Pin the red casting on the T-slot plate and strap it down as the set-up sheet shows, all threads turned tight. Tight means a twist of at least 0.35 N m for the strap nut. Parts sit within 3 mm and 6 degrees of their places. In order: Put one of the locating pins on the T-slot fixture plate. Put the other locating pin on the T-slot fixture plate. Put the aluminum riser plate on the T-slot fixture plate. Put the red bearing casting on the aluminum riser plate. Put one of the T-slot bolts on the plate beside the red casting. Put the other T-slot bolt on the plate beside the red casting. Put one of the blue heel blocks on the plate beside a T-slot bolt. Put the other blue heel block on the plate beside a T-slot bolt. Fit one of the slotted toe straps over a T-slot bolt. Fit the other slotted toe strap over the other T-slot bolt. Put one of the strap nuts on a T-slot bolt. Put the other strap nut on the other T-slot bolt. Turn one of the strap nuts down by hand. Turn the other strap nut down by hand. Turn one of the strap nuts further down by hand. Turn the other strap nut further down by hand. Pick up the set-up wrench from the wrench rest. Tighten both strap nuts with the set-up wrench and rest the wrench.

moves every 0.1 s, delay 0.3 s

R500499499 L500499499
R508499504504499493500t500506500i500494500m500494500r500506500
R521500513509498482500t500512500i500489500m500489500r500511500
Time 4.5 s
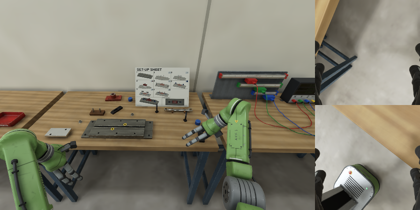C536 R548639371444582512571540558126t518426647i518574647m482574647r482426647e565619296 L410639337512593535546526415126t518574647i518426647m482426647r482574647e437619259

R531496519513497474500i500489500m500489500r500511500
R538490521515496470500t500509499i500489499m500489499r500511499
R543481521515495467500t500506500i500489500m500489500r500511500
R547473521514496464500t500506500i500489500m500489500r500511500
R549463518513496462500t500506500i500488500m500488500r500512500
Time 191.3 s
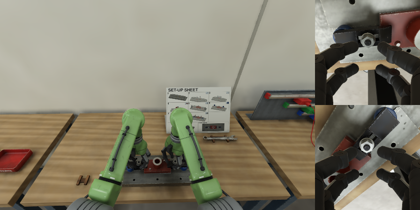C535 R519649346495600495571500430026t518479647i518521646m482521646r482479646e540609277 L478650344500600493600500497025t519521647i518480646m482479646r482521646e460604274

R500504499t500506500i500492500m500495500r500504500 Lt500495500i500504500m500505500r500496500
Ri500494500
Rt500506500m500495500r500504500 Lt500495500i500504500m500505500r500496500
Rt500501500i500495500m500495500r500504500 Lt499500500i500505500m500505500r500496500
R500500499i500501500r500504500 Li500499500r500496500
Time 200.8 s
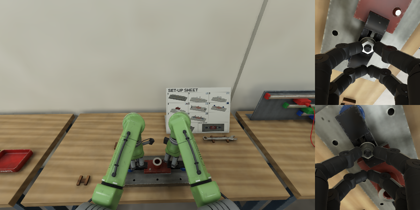C535 R519655352495600504439500421012t518487647i518514646m482505644r482493644e540611276 L474655347493600499518500402011t519514646i518486646m482494643r482506643e460613275

R508501501500556500500t500515494i500481492m500489494r500511495e500499501 L503501506500556501500i500522491m500512495r500488495e501506503
R509501499500556500500t500514494i500482493m500490495r500510495 L505501505500556501500t500485494i500523490m500513494r500487494
R509500497500556500500t500513494i500483493r500510496 L506501504500557501500
R508500496500556500500t501513495m500491496r500509496 L507501503500557500500
R507500494500556499500i500484494m500492496 L508501501500556500500t500487494i500520491m500510495r500490495e501505503
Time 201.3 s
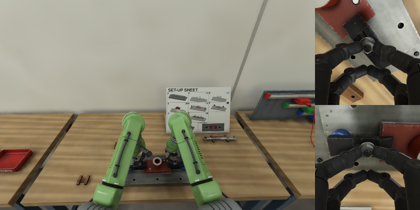C535 R523653353501600507403500525011t518487647i518514646m482505644r482494644e540608276 L476653352496600506418500443011t519513647i518486646m482495644r482506644e460614277

R506500493500557499500t501512495e500491499 L508501499500556501500t500488495i500518493m500508496r500492496e501502502
R504501492500556500500t500512495i500485494r500508496e500499501 L508501497500556501500t499489495i500516493m500507497r500493497e501501501
R502501490500556500500t500511495i500486495m500494497r500507497e500503501 L508501496500556500500i500515494m500506497r500494497e500500501
R501501490500556500500t500510496i500487496m500495498r500506498e499503501 L507501495500556500500t500490495e500499500
R499501490500557500500r500505498e500514503 L506501493500556500500e499497499
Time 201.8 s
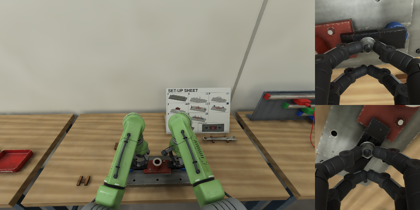C535 R527654351506600503464500593012t519486647i518514646m482505644r482493644e541605275 L480654352502600507406500534011t519514647i518487646m482494644r482506644e460618278

R497500491499557500500i500488496m500495498e499515505 L504501491500556500500t500488495i500517493m500508496r500492496e500495497
R496501491499556500500e499507503 L503501491500556500500t500485494i500520492m500511495r500489495e499494498
R495501493499556500500t500509496i500488496m500496498r500504498e500500501 L501501491500556500500t500483493i500522490m500514493r500486493
R493501494500556500500i500489496e500498501 L499501490500557500500i500523490
R492501496500556500500m500497499r500503499e500496501 L498501490500556500500i500522490
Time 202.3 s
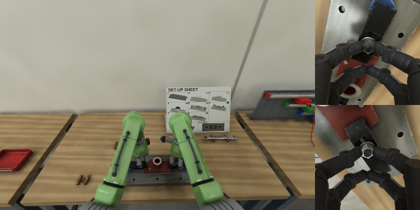C535 R526654346505600496563500578012t519486647i518514646m482505644r482493644e540608275 L483654349507600501481500598011t519514647i518487646m482494644r482506644e460615277

R492500497499553500500m500495498r500504498e500493501 L496501491500556500500t500484493m500512494r500487494
R495500498499533500500t500511495i500487495m500494497r500506497 L494501493500556499500i500521491r500488494
R498500499500512500500t500509497i500490497m500495498r500505498 L494501495500552499500t500488496i500516494m500509496r500491496
Rt500503499i500496499m500498499r500502499 L496501496500533500500t500496499i500506499m500503499r500497499
Rt500499500i500501500m500501500r500499500 L498501498500512500500t500501500i500499500m500499500r500501500
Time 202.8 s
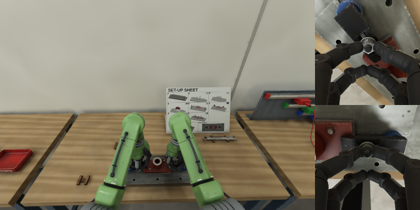C535 R522654344500600493600500498012t518486647i518514646m482506644r482493644e540606275 L481654345504600495576500565011t519514647i518487646m482495644r482506644e460617277

Rt500499500i500501500m500502500r500498500 Lm500499500r500501500
Rt500498500i500502500m500502500r500498500 Lt500502500i500498500m500498500r500502500
Rt500498500i500502500m500503500r500497500 Lt500502500i500498500m500498500r500502500
R500500499t500494500i500506500m500508501r500493501 Lt500506500i500494500m500492501r500507501
Rt500493500i500506500m500511502r500491502 Lt500507499i500493500m500490501r500510501
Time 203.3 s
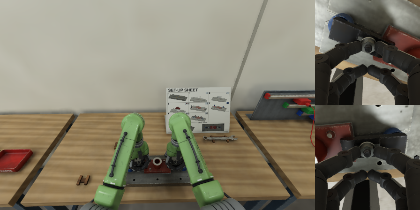C535 R522654344500600493600500496016t518484647i518516647m482508644r482491644e540606275 L480654344503600494592500540016t519516647i518485646m482492644r482508644e460616277

Rt500496500i500504500m500510502r500491502 Lt499506499i500493500m500490502r500510502
Rt500499499i500501500m500507501 L500499499500500500500t499504499i500496500m500493501r500507501
Rr500496501 Lt500499500m500496501r500504501
Lm500497501r500503501
Rm500501500 Li500501501
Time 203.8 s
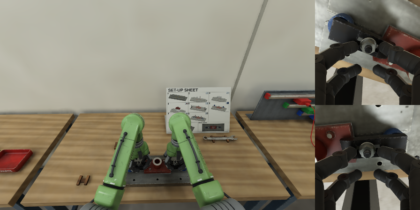C536 R522654344500600493600500496028t518478647i518522647m482518646r482482646e540606275 L480654344503600494592500540029t518524646i518478646m482482646r482518646e460616277

Rr500499500
Lt500499500i500502500
R500498499500498500500 L500498498
R502492499500486500500 L500486498
R503485499500476500500 L499475499500498499500t500503500i500497500m500496500r500504500
R503481499500482500500e499497503 L492477500500488491500t500509500i500491500m500491500r500509500e489477497
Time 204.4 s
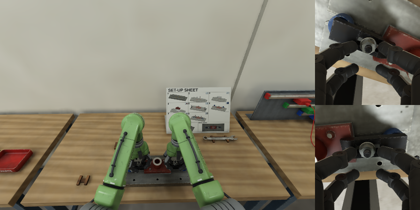C535 R522654344500600493600500497027t518479646i518521647m482520646r482479646e540606275 L480654344503600494592500540026t519521646i518479647m482479647r482521647e460616276

R500482499500491500500e499501504 L483486501499477482500e479492494
R494486499500483502500e498494505 L476495502496470476500e474506495
R489490499499468503500 L474500503493466475500e474512495
R487493500499458503500 L473502503489464476500e476508496
R487498499500453503500 L473505503485464478500
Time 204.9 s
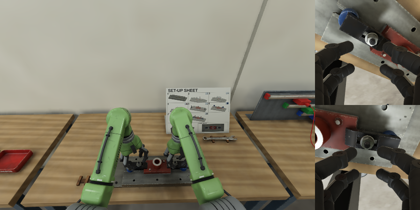C535 R522646344501600493595501530027t518479646i518521647m482520646r482479646e540604276 L474646345527596496574482565042t519529646i518471647m482471647r482529647e452610274

R486499499500452504500 L474514503482466481500
R487499498500452504500 L477523502481470485500
R487500498500452504500 L483524501485478491500
R487500499500452504500 L489520501490486495500
R486499499500452504500 L495511500495493498500
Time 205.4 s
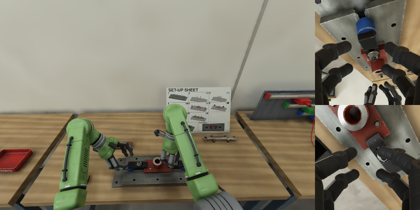C536 R514644344500600494531506595027t518479646i518521647m482520646r482479646e537605278 L461652347564577500507493599044t519530646i518470647m482470647r482530647e442612273

R486499499500452504500
R487499499500452504500 L501499498500500501500
R487500498501452504500 L501499498
R487500498501451504500
R487499499501451504500
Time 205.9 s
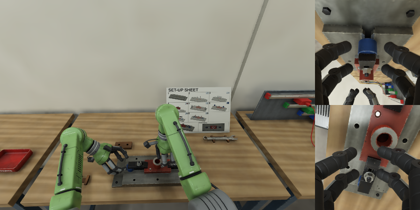C536 R507644344500600493452506588027t518479646i518521647m482520646r482479646e534605280 L459656347566575501498500600044t519530646i518470647m482470647r482530647e440614273

R486499499501452504500
R487500499501452504500e494495503 Le500501501
R487499499501452504500e495490502 Le500502501
R487499498501452504500 Le500497501
R487500498501451504500
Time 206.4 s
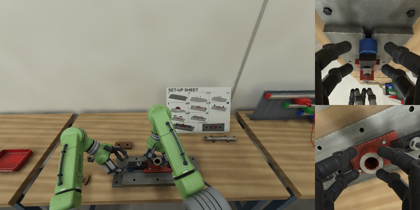C536 R500644344498600494401499516027t518479646i518521647m482520646r482479646e531605281 L459657347566576501498500600044t519530646i518470647m482470647r482530647e440615273

R487499499502451504500
R486499499502452503500
R486499499502452503500
R487500498501452504500
R487500498501452504500
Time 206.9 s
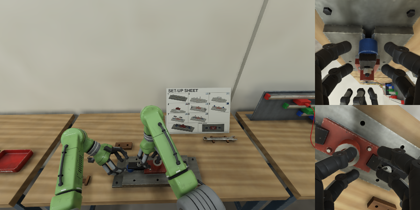C536 R492645344497600494427494432027t518479646i518521647m482520646r482479646e527607283 L459657347566576501498500600044t519530646i518470647m482470647r482530647e440615273

R487500499502451504500 L501499499
R487500499502452503500
R487499499502452503500
R487500498502452504500
R487501498502452504500
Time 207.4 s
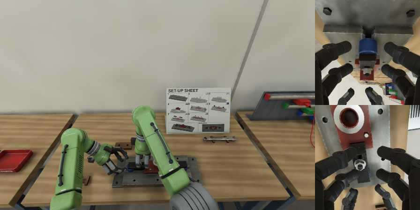C536 R484646344497600494509494401027t518479646i518521647m482520646r482479646e523608285 L459657347566576501498500600044t519530646i518470647m482470647r482530647e440615273

R488502499502455503500
R491507499502465503500
R495511498501477502500
R498508498501488501500
R500502499
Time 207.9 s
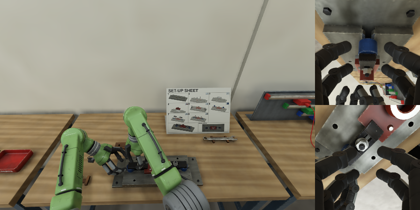C536 R477647344497600494579499439027t518479646i518521647m482520646r482479646e519611287 L459657347566576501498500600044t519530646i518470647m482470647r482530647e440615273

hold
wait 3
R502499499
L502499499
hold
R502499498
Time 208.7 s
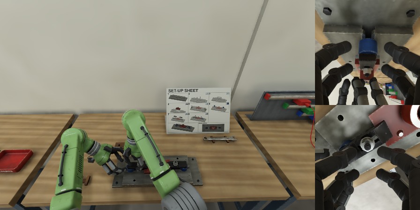C536 R476650344496600494585500447027t518479646i518521647m482520646r482479646e519613287 L459657347566575501498500600044t519530646i518470647m482470647r482530647e440615273

hold
hold
R501506499 L506505499
R501512499499499500500e501505501 L511510499
R501512499e501503499 L512511499
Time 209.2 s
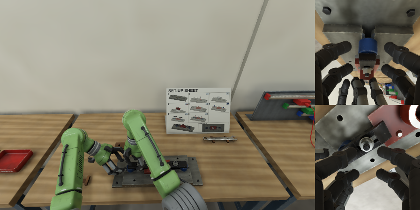C536 R477650344496600494585500447027t518479646i518521647m482520646r482479646e519613287 L459657347566575501498500600044t519530646i518470647m482470647r482530647e440615273

R501508499t500502500i500497500m500498500r500502500e501501498 L511509500t500498500i500503500m500503500r500497500
R501504499t500507500i500495500m500496500r500505500 L507506499t500492500i500508500m500509500r500491500
Rt500509500i500495500 Lt500489500i500512500m500512500r500488500
Rt500504500i500495500m500496500r500505500 Lt500489500i500512500m500512500r500488500
Rt500504500i500495500m500496500r500505500 Lt500498500i500502499m500502499r500498499
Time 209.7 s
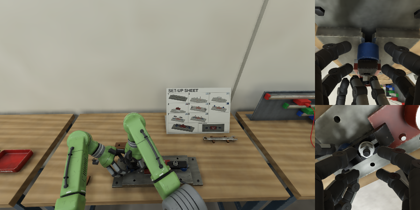C536 R477655344497600493585500448025t518480646i518520647m482520646r482480646e519615286 L464662347566575501498500600042t519529646i518471647m482471647r482529647e442618272

Rt500499500i500499500m500496500 Lt500498498i500506497m500508496r500491496
Rt500503499i500495498m500496499r500504499 Lt500492496i500515493m500519492r500481492
Rt500511495i500483493m500486494r500514493 Lt500483492i500525488m500529486r500471486
Rt500520491i500473487m500477488r500524487 Lm500530486r500470486
Rt500522489i500471484m500476486r500525485 Lt500491496i500512494
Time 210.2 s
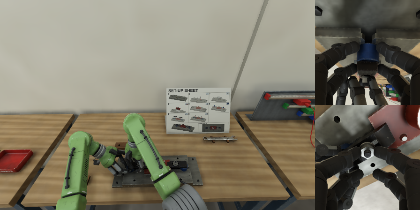C536 R477655344496600493585500448015t518485647i518516647m482514646r482487646e519615286 L464663347566575501498500600020t519519645i518483645m482479646r482521646e442618272

Ri500471484m500480489r500520489 Lt500497499i500504499m500525489r500475489
Lt500504502i500495503m500516495r500484495
Lt500511504i500486506m500506499r500494499
Lt500512504i500484506m500503500r500497500
Lt500502500i500497501m500514495r500486495
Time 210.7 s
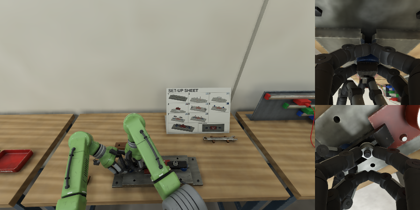C536 R477655344497600493585500448011t518487646i518514646m482506642r482495642e519615286 L464663347566576501498500600000t519509641i518497639m482480646r482520646e442618272

Lt500488495i500515493m500526489r500474489
Lt500483493i500523489m500530486r500470486
Li500517491
Lt500494497i500509495
Lt500501500i500499500m500521491r500479491
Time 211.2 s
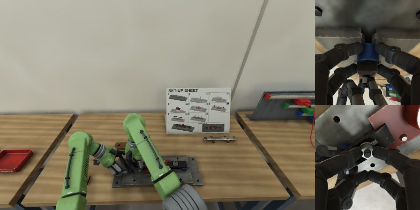C536 R477655344497600493585500448011t518487646i518514646m482506643r482495642e519615286 L464663347566576501498500600002t519511642i518494641m482480646r482520646e442618272

Lt500508503i500490504m500511496r500489496
Lt500513504i500483506m500503499r500497499
Lt500508503i500489504m500508497r500492497
Lt500495498i500506497m500520492r500480492
Lt500483493i500522489m500530486r500470486
Li500521490
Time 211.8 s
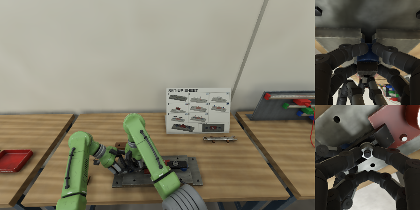C536 R477655344497600493585500448011t518487646i518514646m482506643r482495642e519615286 L464663347566576501498500600019t519519645i518485644m482479646r482521646e442618272

Lt500491497i500512495
Lt500498499i500504499m500525489r500475489
Lt500504502i500495503m500516495r500484495
Lt500511504i500485506m500506499r500494499
Lt500512504i500483506m500503499r500497499
Lt500502500i500497501m500514495r500486495
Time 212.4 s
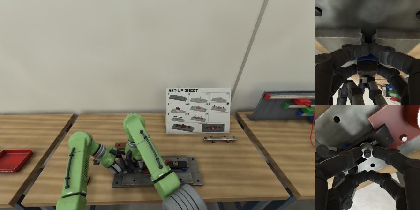C536 R477655344497600493585499448011t518487646i518514646m482506643r482495642e519615286 L464663347566576501498500600000t519509641i518497639m482480646r482520646e442618272

Lt500488495i500515492m500526489r500475489
Lt500483493i500523489m500530486r500470486
hold
Lt500495498i500508497
Lt500501500i500499501m500521492r500479492
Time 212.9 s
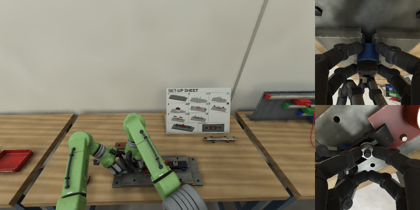C536 R477655344497600493585500448011t518487646i518514646m482506643r482495642e519615286 L464663347566576501498500600000t519509641i518496639m482480646r482520646e442618272

Lt500508503i500490505m500511497r500489497
Lt500513504i500483506m500503499r500497499
Lt500508503i500489504m500508498r500492498
Lt500495498i500506497m500520492r500480492
Lt500483493i500522489m500530486r500470486
hold
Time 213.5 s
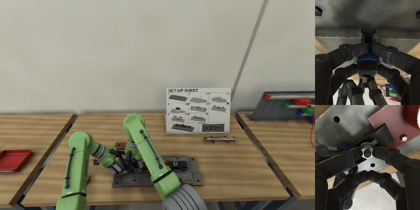C536 R477655344497600493585500448011t518487646i518514646m482506643r482495642e519615286 L464663347566575501498500600015t519518644i518487644m482479646r482521646e442618272

Lt500491496i500513494
Lt500498499i500504499m500525489r500475489
Lt500504502i500494503m500516494r500484494
Lt500511504i500485506m500506499r500494499
Lt500512504i500483506m500503499r500497499
Lt499502500i500497500m500514495r500486495
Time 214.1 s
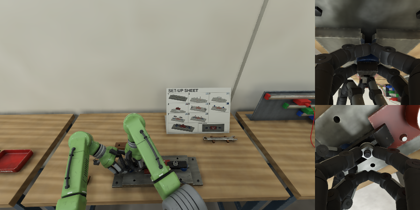C536 R477655344497600493585500448011t518487646i518514646m482506643r482495642e519615286 L464663347566576501498500600000t519509641i518497639m482480646r482520646e442618272

Lt499488495i500515492m500525489r500474489
R501499499501504500500 Lt500483493i500523489m500530486r500470486
R498499500500525500500 Li500518492
R495499503500547500500 Lt500495498i500508497
R496499505500557500500 Lt500501501i500499501m500521492r500479492
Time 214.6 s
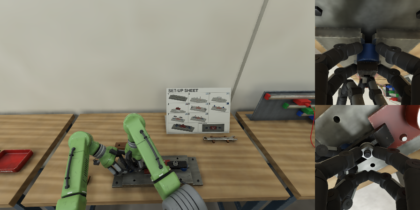C536 R476655344496600494584500446011t518487646i518514646m482506643r482495642e519615286 L464663347566576501498500600000t518509641i518496639m482480646r482520646e442618272

R497499507501559500500 Lt500508503i500490505m500511497r500489497
R499499508501559500500 Lt500513504i500483506m500503499r500497499
R501499508500559500500 Lt500508502i500489504m500508497r500492497
R504499507500560500500 Lt500495498i500506497m500520492r500480492
R506499507500559500500 Lt500483493i500522489m500530486r500470486
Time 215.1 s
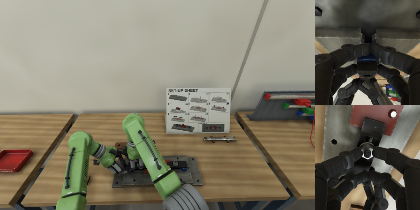C536 R474655347493600499511500401011t518487646i518514646m482506643r482495642e519612285 L464663347566575501498500600004t518513643i518493641m482479646r482520646e442618272

R507499506501559500500
R508499505501559500500 Lt500491497i500512495
R509499502500560500500 Lt500498499i500503499m500525489r500475489
R510499500500560500500 Lt500504502i500494503m500516495r500484495
R510499499500559500500 Lt500511504i500485506m500506499r500494499
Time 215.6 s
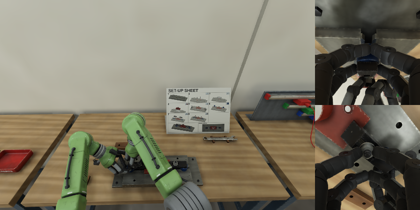C536 R476655352496600506416500446011t518487646i518514646m482506643r482495642e520607284 L464663347566576501498500600000t518509641i518498639m482480646r482520646e442618272

R510499497500559499500 Lt500512504i500483506m500503499r500497499
R509499495500559500500e500493501 Lt500502500i500498501m500514495r500486495
R508499493500559500500e500501501 Lt500488495i500516492m500525489r500474489
R507499492500559500500e500500501 Lt500483493i500523488m500530486r500470486
R505499491500560500500e500498501 Li500517491
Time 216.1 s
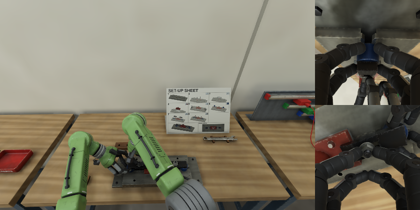C536 R481655352504600506414500551011t518487646i518514646m482506643r482495642e521601284 L464663347566575501498500600019t518519645i518484645m482479646r482521646e442618272

R503499490500560500500t500522489i500471485e499499501 Lt500495498i500508497
R501499489500560500500e499500502 Lt500501501i500499502m500521492r500479492
R499499489500560500500e499499502 Lt500508503i500490505m500511497r500489497
R497499490500560500500e499499502 Lt500513504i500483506m500503499r500497499
R495499492499559500500e499498503 Lt500508503i500489504m500508498r500492498
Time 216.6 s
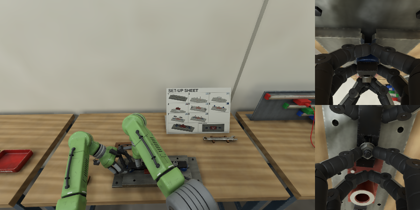C536 R484655348507600500507500600011t518487646i518514646m482506643r482495642e521601283 L464663347566576501498500600000t518509641i518497639m482480646r482520646e442618272

R494499494499555500500t500516493i500477490m500485493r500515493e499499503 Lt500495498i500506497m500520492r500480492
R496499497500535500500t500506498i500492498m500495498r500505498e499500502 Lt500483493i500522489m500530486r500470486
R499499498500513500500t500499500i500501500m500501500r500499500e500500501
Rt500499500i500501500 Li500513494
Rt500498499i500502499m500501499r500498499 Lt500498499i500504499m500526489r500475489
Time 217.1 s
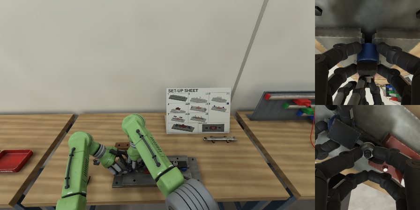C536 R481655344503600493590500544011t518487646i518514646m482506643r482495643e521601283 L464663347566575501498500600010t518515644i518489643m482479646r482520646e442618272

Rm500502500r500498500 Lt500504502i500494503m500516495r500484495
Rt500495500i500505500m500506501r500493501 Lt500511504i500485506m500506499r500494499
Rt500495500m500509502r500490502 Lt500512504i500483506m500503499r500497499
Rt500496501m500510503r500490503 Lt500502501i500497501m500514495r500486495
Rm500508502r500492502 Lt500488495i500515492m500526489r500475489
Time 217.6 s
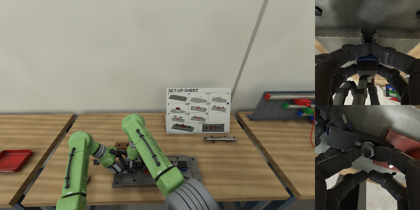C536 R481655344503600493592500540017t518484646i518517646m482509643r482492643e521601284 L464663347566576501498500600000t518511642i518495640m482480646r482520646e442618272

R502499499500496500500m500505502r500495502 Lt500483493i500523488m500530486r500470486
R504498501500476501500m500503501r500497501 Li500518491
R507497502500454501500r500498501 Lt500495498i500508497
R507497504500444500500 Lt500501501i500499502m500521492r500479492
R506499506500442500500 Lt500508503i500490505m500511497r500489497
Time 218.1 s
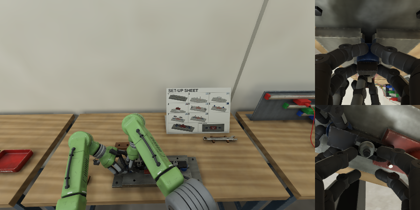C536 R481655344503600493589500546026t518479647i518521646m482520646r482481646e521602284 L464663347566576501498500600000t518509641i518497638m482480646r482520646e442618272

R503499508500442500500 Lt500513504i500483506m500503499r500497499
R502499508500441500500 Lt500507503i500489504m500508498r500492498
R500499507500441501500 Lt500495498i500506497m500520492r500480492
R498500507500442501500 Lt500483493i500522489m500530486r500470486
R496499507500442500500 Lm500530486
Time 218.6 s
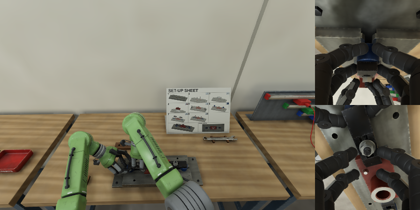C535 R483654348507600499505500600026t518479647i518521646m482521647r482480647e520608285 L464663347566576501498500600015t518518645i518487644m482479646r482521646e442618272

R495499505501442500500 Lt500491496i500512494
R494499503500441501500 Lt500498499i500504499m500526489r500475489
R493499502500441500500 Lt500504502i500494503m500516495r500484495
R492499501500442500500 Lt500511504i500485506m500506499r500494499
R492500498500442500500 Lt500512504i500483506m500503499r500497499
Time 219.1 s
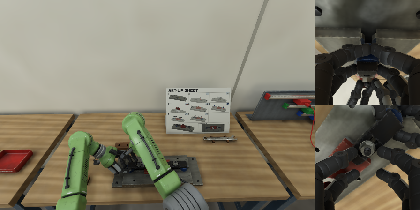C536 R481654352503600506409500541026t518479647i518521646m482521647r482480647e519614286 L464663347566576501498500600000t518509641i518497639m482480646r482520646e442618272

R493499496500442501500 Lt500502500i500497501m500514495r500486495
R493499495500441501500 Lt500488495i500516493m500526489r500475489
R495499494500442500500 Lt500483493i500523489m500530486r500470486
R496499492500442500500e500501502
R498500490500442500500 Lt500495498i500508496
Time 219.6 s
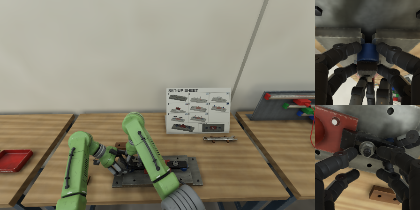C536 R476654352496600505415500447026t518479647i518521646m482521647r482480647e518618287 L464663347566575501498500600017t518518644i518485644m482479646r482520646e442618272

R499499490500442501500 Lt500501501i500499501m500521492r500479492
R501499490500441501500 Lt500508503i500490504m500511496r500489496
R503499491500442500500 Lt500513504i500483506m500503499r500497499
R505499492500442500500 Lt500508503i500490504m500508498r500492498
R507499493500446500500 Lt500495498i500506497m500520493r500480493
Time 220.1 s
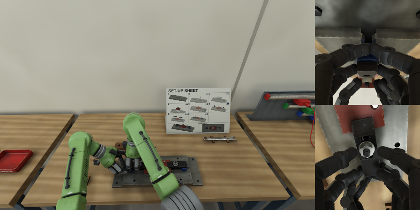C536 R474654347493600498519500402026t518479647i518521646m482521647r482480647e518620288 L464663347566576501498500600000t518511642i518495641m482480646r482520646e442618272

R506499495500466501500 Lt500483493i500522489m500530486r500470486
Lm500530486
R501499499500498500500 Lt500491496i500512494
Lt500498499i500504499m500526489r500475489
Lt500504502i500495503m500516494r500484494
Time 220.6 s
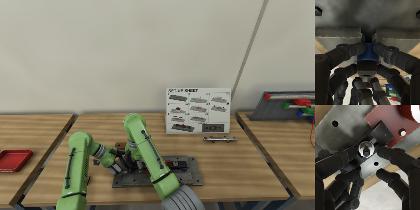C536 R476654344495600494580500440026t518479647i518521646m482521647r482480647e519618287 L464663347566576501498500600000t518509641i518497639m482480646r482520646e442618272

Lt500511504i500485506m500506499r500495499
Lt500512504i500483506m500503499r500497499
Lt500505501i500493502m500509497r500491497
Lt500492497i500511495m500521492r500479492
Lt500483493i500524489m500530486r500470486
